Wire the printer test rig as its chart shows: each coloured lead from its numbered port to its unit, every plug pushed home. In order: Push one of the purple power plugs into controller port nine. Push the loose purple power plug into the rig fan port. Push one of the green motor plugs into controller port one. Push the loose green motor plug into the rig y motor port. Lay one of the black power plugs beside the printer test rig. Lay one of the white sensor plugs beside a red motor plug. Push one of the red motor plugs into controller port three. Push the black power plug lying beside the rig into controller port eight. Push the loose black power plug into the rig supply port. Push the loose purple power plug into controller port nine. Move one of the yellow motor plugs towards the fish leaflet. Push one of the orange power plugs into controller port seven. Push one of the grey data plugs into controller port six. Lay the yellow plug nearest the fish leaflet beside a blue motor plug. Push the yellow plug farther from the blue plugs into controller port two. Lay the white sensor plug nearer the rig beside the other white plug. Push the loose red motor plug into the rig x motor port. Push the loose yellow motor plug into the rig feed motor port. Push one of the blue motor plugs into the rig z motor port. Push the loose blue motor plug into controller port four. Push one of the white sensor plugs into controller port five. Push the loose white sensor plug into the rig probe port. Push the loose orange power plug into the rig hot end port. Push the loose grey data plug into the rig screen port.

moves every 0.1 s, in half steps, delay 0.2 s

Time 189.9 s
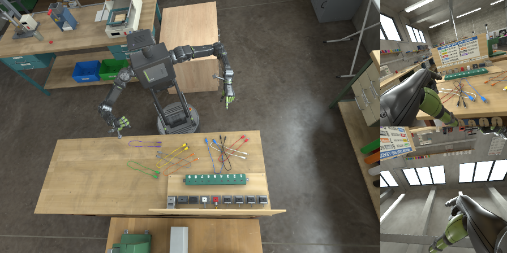C563 R356750374511432427597493521072t515488623i515606624m506544575r490541566l479539560e281815457 L512816447471579445470547583072t515512623i515394624m506456574r490460566l479461560e508801567

R459612489594488458500
R468608506592488462500e473498539
R474602517587488463500e474494537
R480594527581490462500e475488534
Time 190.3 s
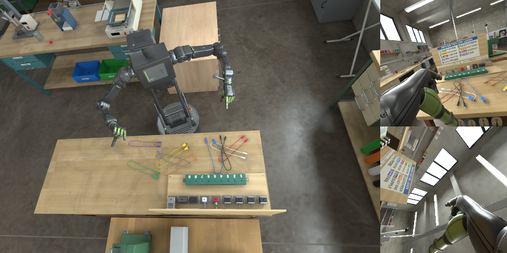C563 R344777366509496400586450510072t515488623i515606624m506544575r490541566l479539560e274816467 L512816447471579445470547583072t515512623i515394624m506456574r490460566l479461560e508801567

R480584528578494461500e475482530
R479570530575496464500
R480558528569500465500
R480546527562502466500e481472514
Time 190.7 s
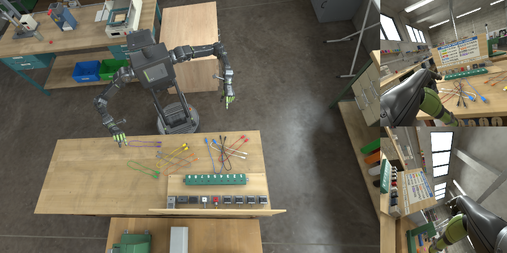C563 R339802373526555421567430473072t515488623i515606624m506544575r490541566l479539560e266812475 L512816447471579445470547583072t515512623i515394624m506456574r490460566l479461560e508801567

R481536523558504467500e479464512
R480526518551506470500e482464508
R483518515545508472500e487470505
R485512511539508478500e489472502
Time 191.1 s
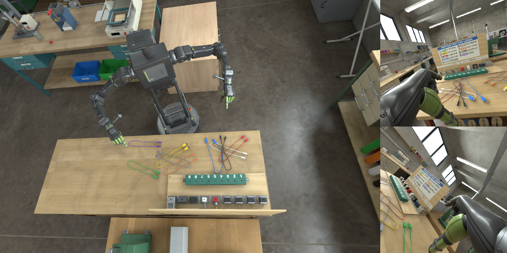C563 R337812378540575447551434444072t515488623i515606624m506544575r490541566l479539560e263807478 L512816447471579445470547583072t515512623i515394624m506456574r490460566l479461560e508801567

R488508510533506480500e492474500
R491506506526506483500e494480501
R493504505521506488500e494482501
R493500505514504493500
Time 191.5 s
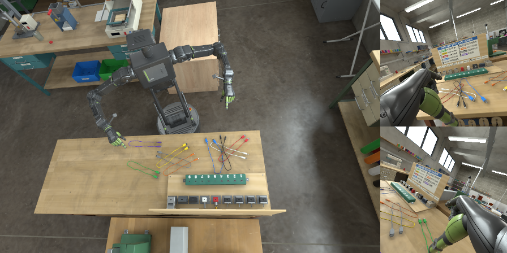C563 R334815382552579468536446424072t515488623i515606624m506544575r490541566l479539560e261802479 L512816447471579445470547583072t515512623i515394624m506456574r490460566l479461560e508801567

R495498503507502495500
hold
R500498502
R500498502500500500500
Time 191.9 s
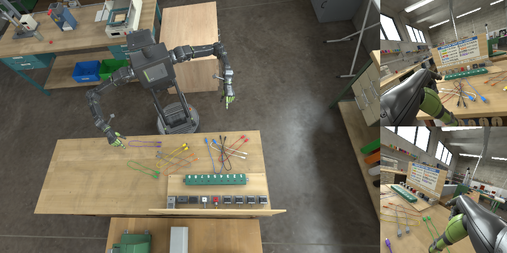C563 R333816382557579476530453417072t515488623i515606624m506544575r490541566l479539560e260800479 L512816447471579445470547583072t515512623i515394624m506456574r490460566l479461560e508801567

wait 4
R499496504
hold
hold
hold
Rt500510502i500490502 Lt500490502i500510502
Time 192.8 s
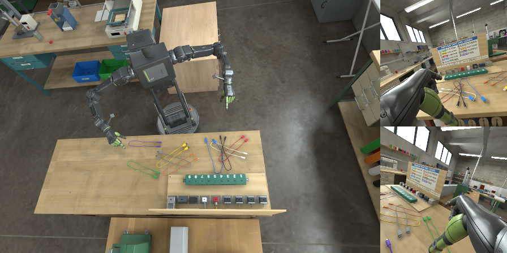C563 R333816383557579476530453417072t515488623i515606624m506544575r490541566l479539560e260800479 L512816447471579445470547583072t515512623i515394624m506456574r490460566l479461560e508801567

Rt500512501i500489501 Lt500488501i500511501
Rt500513501i500486501 Lt500487501i500514501
Rt500510500i500489500 Lt500489500i500511500
Rt500511500i500487500 Lt500489500i500512500
Rt500511500i500488500 Lt500489500i500512500
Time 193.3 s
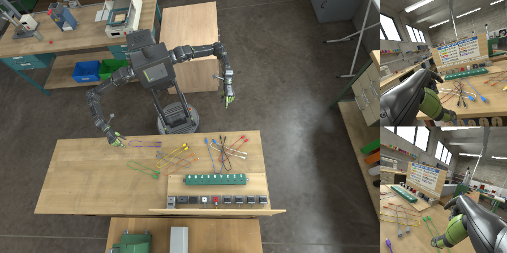C563 R333816383557579476530453417049t515502625i515589626m506544575r490541566l479539560e260800479 L512816447471579445470547583049t515497625i515411626m506456574r490460566l479461560e508801567

Rt500511500i500488500 Lt500489500i500512500
Rt500510500i500488500 Lt500490500i500512500
Rt500509500i500489500 Lt500491500i500511500
Rt500509500i500495500 L502498502t500491500i500505500
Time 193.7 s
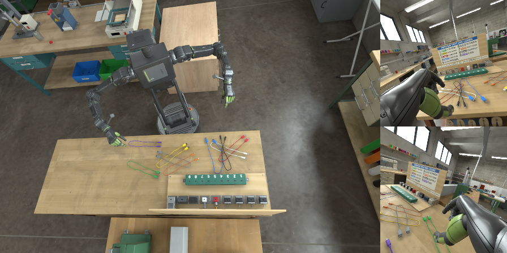C563 R333816383557579476530453417028t515516625i516574626m506544574r490541566l479539560e260800479 L512816447471579445470547583028t515484625i516426626m506457574r490460566l479461560e508801567

Rt500499500 Lt500501500
Rt501511498i501486497m500500498r500500498l500500499 L500498502t501489498i501514497m500500499r500500498l500500499
Rt500505500i499498500m501500500r500499500 Lt500496500i500502500m500500501r500500499l501500500
Rt501513497i501490497m500500499r500500499l500500499 Lt501487497i501511497m500500499r500500499l500500499
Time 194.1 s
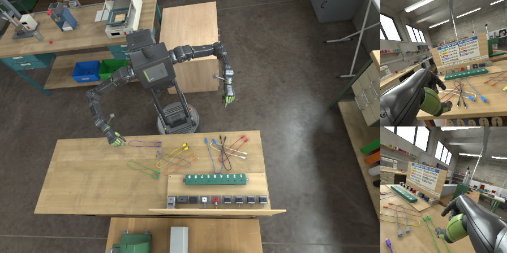C563 R333816383557579476530453417017t515522624i516566625m506544574r490541566l479539560e260800479 L512816447471579445470547583017t515477624i516434625m506457574r490460566l478461559e508801567

Rt499499500i499506501m500500501r500500501l500500501 Lt499501500i499495501m500500501r500500501l500500501
hold
hold
Lt500502501
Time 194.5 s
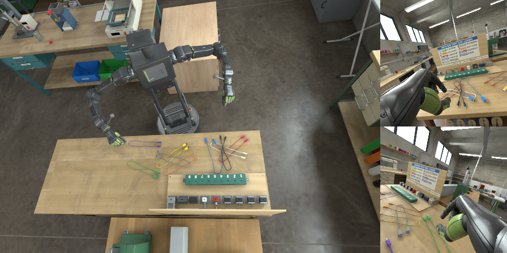C563 R333816383557579476530453417010t515528624i515564625m506544574r490540566l479539560e260800479 L512816447471579445470547583010t515471624i516436625m506457574r490460566l478461560e508801567

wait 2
B503501499
B512502497
B524504493
B536506490
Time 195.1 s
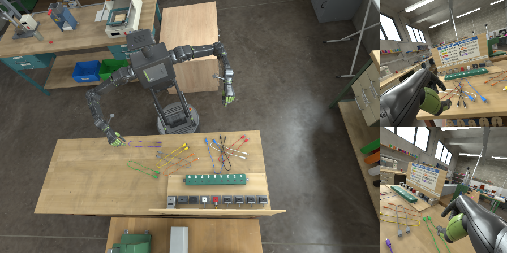C563 R333816383557579476530453417013t515526624i515566625m506544574r490540566l479539560e261800478 L512816447471579445471547583013t515474625i515434625m506457575r490460566l478461560e509801565

B545507487
R506502491 B552508485
B555509484
B554509484
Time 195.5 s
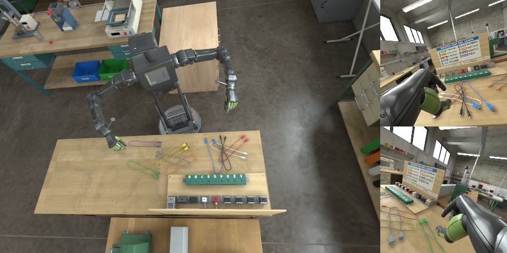C563 R335816372556579474527453416013t515526624i515566625m506544574r490540566l479539560e266799469 L516816431470579446473547584013t515474625i515434625m506457575r490460566l478461560e516800551

B550508485
B543507487
B534505490
B522504494
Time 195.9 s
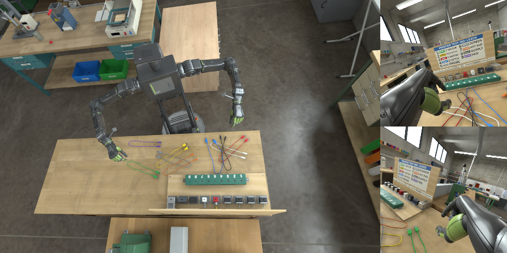C563 R339816353555579472523453415013t515526624i515566625m506544574r490540566l479539560e274800455 L523816403467579448477547585013t515473625i515434625m506457575r490460566l478461560e527801524

B510502497
hold
hold
hold
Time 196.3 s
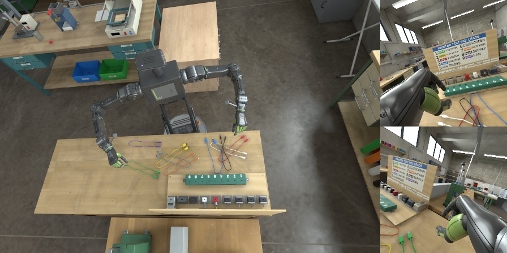C563 R341816344554579471522453414013t515526624i515566625m506544574r490540566l479539560e277800448 L525816391466579449479547586013t515473625i515434625m506457575r490460566l478461560e532801512

hold
hold
hold
hold
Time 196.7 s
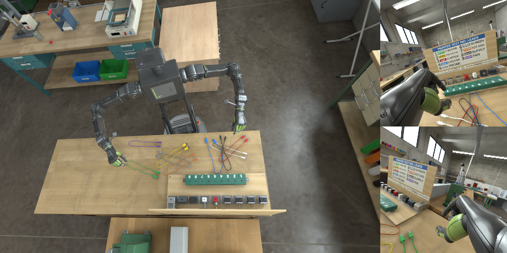C563 R340816345554579470522453414013t515526624i515566625m506544574r490540566l479539560e277800448 L525816392466579449479547586013t515473625i515434625m506457575r490460566l478461560e532801512

hold
L477502503502500498500t500498500
L453510502507502497500t500494499i500505499m500500499r500500499l501500499
L426516503509502496500t500498500i499500500r501500500l501500500
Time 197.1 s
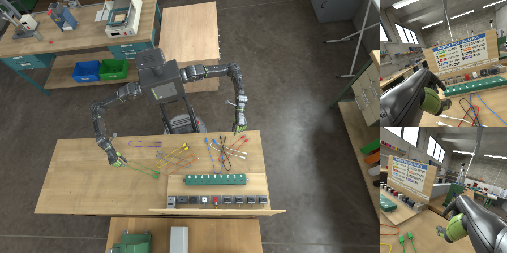C563 R340816345554579470522453414013t515526624i515566625m506544574r490540566l479539560e277800448 L525816392466579449479547586013t515473625i515434625m506457575r490460566l478461560e532801512

L405522503511502494500t500494499i500505499r500500499l500500499
L393524502512502492500t500501500i500499500r500500501l500501500e508492473
L395524503512502492500m500500501e498542463
L395524503511502494500
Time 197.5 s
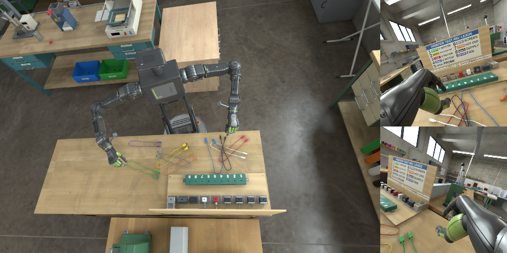C563 R340816345554579471522453414013t515526624i515566625m506544574r490540566l479539560e277800448 L510820392468583454481542589008t515469624i515436625m506457574r491460566l479461559e534794511

L395524503511502494500
L395524503510504492500l500499500
L393524502510504492500r500500499
L393524502512504492500
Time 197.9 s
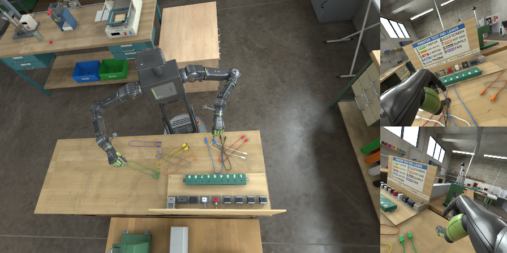C563 R340816345554579471522453414013t515526624i515566625m506544574r490540566l479539560e277800448 L487826393472588462485534593009t515471624i516436625m506457575r490460567l479462560e531808500

L393524502512504492500
L395524503512504492500
L395524505510504492500
L395524505510504492500
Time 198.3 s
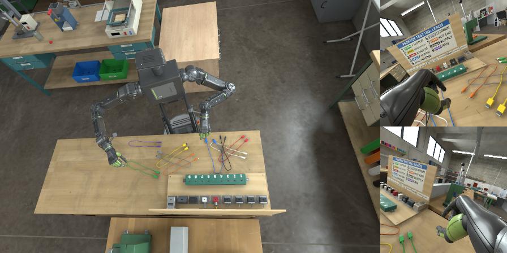C563 R340816345554579471522453414013t515526624i515566625m506544574r490540566l479539560e277800448 L464831393477593471489528595009t515471624i515436625m506457575r490460566l478461559e522825482

L395526505512504492500
L395526503512504490500
L395524503510506490500
L395524503510506492500e411514437
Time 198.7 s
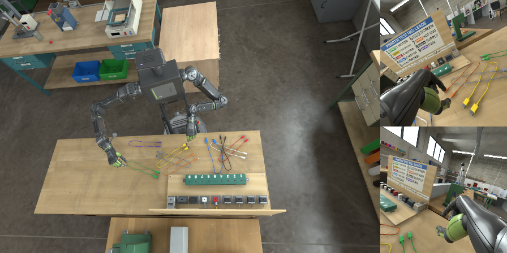C563 R340816345554579471522453414013t515526624i515566625m506544574r490540566l479539560e277800448 L439838394482596480494519598009t515471624i515436625m506457575r490460566l478461559e500837459

L395526503510506492500e410508442
L395524503508504491500e406504450
L395524505508504491500e405502458
L395524505510506492500e403498466
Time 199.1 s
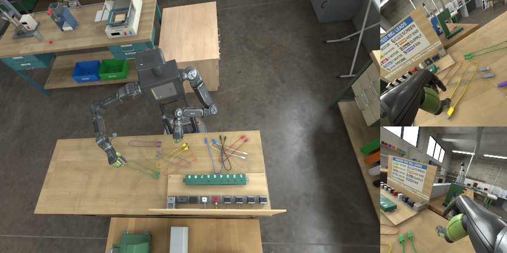C563 R340816345554579471522453414013t515526624i515566625m506544574r490540566l479539560e277800448 L419843394488598487499513599009t515471624i515436625m506457575r490460566l478461559e485839449

L395526505510506492500e412484461
L395528503508506491500e427462450
L403534502508506491500e440450447
L436540503508504493500e463460462
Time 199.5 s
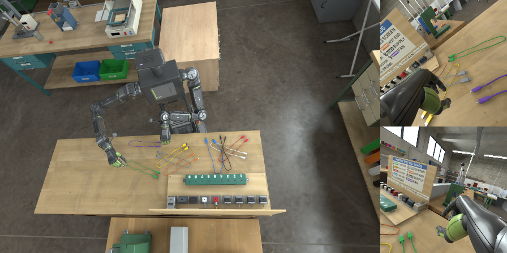C563 R340816345554579471522453414013t515526624i515566625m506544574r490540566l479539560e277800448 L393850395495600495504505600009t515471624i515436625m506457575r490460566l478461559e462836437

L469542502505504497500e486476479
L491528502e498490491
hold
hold
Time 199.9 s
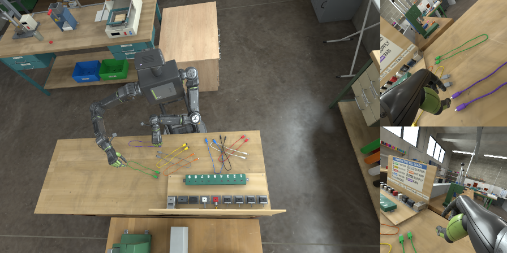C563 R340816345554579471522453414013t515526624i515566625m506544574r490540566l479539560e277799448 L380858395500600500507500600009t515471624i516436625m506457575r490460566l478461559e457830432

L502498502500500500500
L502498502
Rt500496501i500506501m500500504
Rt500485502i501518502m499502520
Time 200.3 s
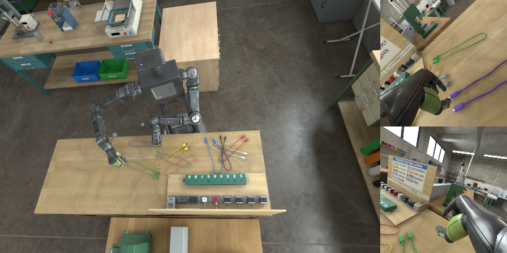C563 R340816345554579471522453414013t515526624i515566625m506544574r490540566l479539560e277800448 L381859395500600500507500600009t515471624i515436625m506457575r490460566l478461559e457830432

Rt500471501i504529501m498523542
Rt500468498i507531498m498552544
Rt500476497i506521497m501553528
Ri505510498m502539508
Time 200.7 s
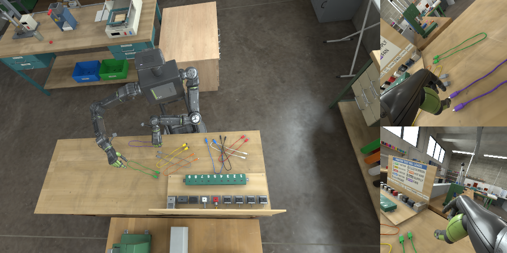C563 R340816345554579471522453414052t515506626i517591627m505554608r490540566l479539560e277800448 L381859395500600500507500600009t515471624i516436625m506457575r490460566l478461559e457830432

Rm502518500
hold
hold
Rt500505501i500493501m500494500 L499516496500502500500e501492494
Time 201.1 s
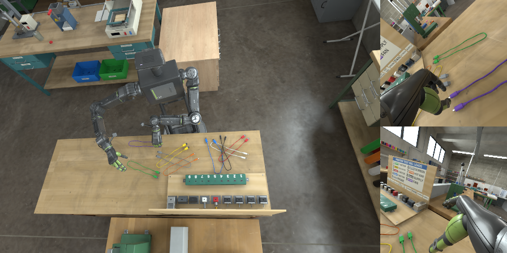C563 R340816345554579471522453414096t515488623i524605624m506605626r490540566l479539560e277800448 L381859395500600500507500600009t515471624i516436625m506457575r490460566l478461559e457830432

Rt500512501i500485501m500488500 L496536491500504500500e507486487
Rt500515501i500486501m500488500 L498538491500504500500e511482486
Rt500513500i500488500m500488500 L500530498500504502500e511484488
Rt500512500i500489500m500488500 L502522500e506490493
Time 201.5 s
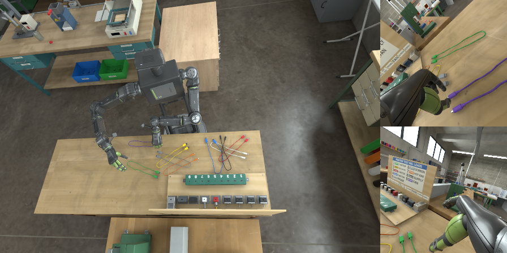C563 R340816345554579471522453414084t515496624i524594626m506597625r490540566l479539560e277800448 L380864394501600500509500600009t515471624i515436625m506457575r490460566l478461559e458827430

Rt500513500i500489500m500488500 L502518502
Rt500513500i500489500m500488500 L501510504
Rt500511500i500488500m500488500
Rt500509500i500488500m500488500
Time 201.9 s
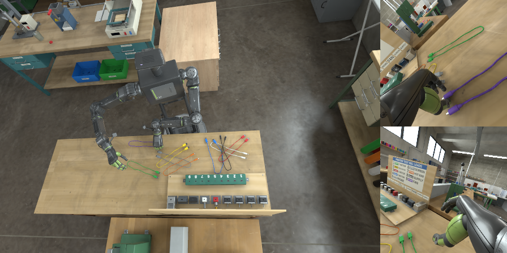C563 R340816345554579471522453414053t515513624i524580626m506582625r490540566l479539560e277800448 L380869393500600500511500599009t515471624i515436625m506457575r490460566l478461559e460826429

Rt500509500i500494500m500495500 Lt501495499i501505499m500500498r500500499l500500499
Rt500502500i500496500m500495500 Lt501490497i501510497m500500497r500500497l501500497
Rt500503500m500496500 Lt502487497i502512497m500500497
Ri500497499m500498499l500500499 Lt500504502i499495502m500500501r500500502l500500501
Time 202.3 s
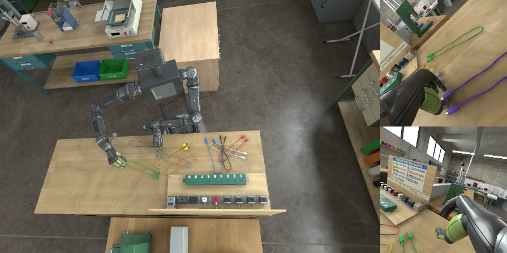C563 R340816345554579471522453414031t515523624i524568626m506570626r490540566l479539560e277800448 L380869393500600500511500599008t515470624i516436625m506457574r490460566l478461559e460826429

R504496503t501507499i500496499m500497499r500500498l500500498 Lt500508502i499492502r500500502
Rt501502500i500499500r500500499l500500499 Lt500509502i498492502
Rt501506498i499498499m500496499r500500499l500500499 Lt500509501i498493501m500500501r500500501
Rt500499501i500502501m500501501r500500501l500500501 Li498494501
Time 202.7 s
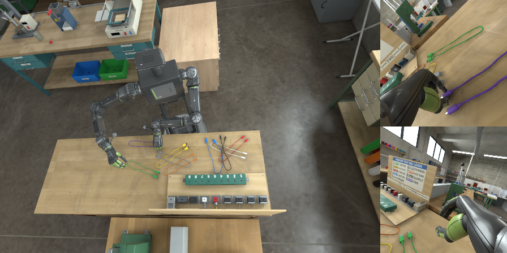C563 R340816345554579471522453414022t515528624i524564625m506566625r490540565l478539559e277799448 L380869393500600500511500599005t515467624i516438625m506457574r490460565l478461559e460826429

Lt500506501
Rt499497501m500502501 L504502503t500496501i500503501
Li501504500
L504502503t500494500i501506500
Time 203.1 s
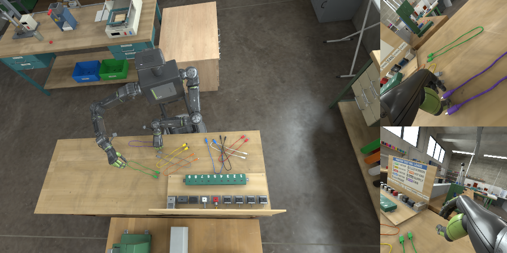C563 R340816345554579471522453414023t515528625i524566626m506566625r490540566l478539559e277799448 L380869393499600500511500599011t515472624i515435625m506457574r490460566l478461559e460826429

L504502501500500498500t500492499i501508499
Lt499492499
Lt500493499i501506500
L502502500500500500500t500496499i500502500
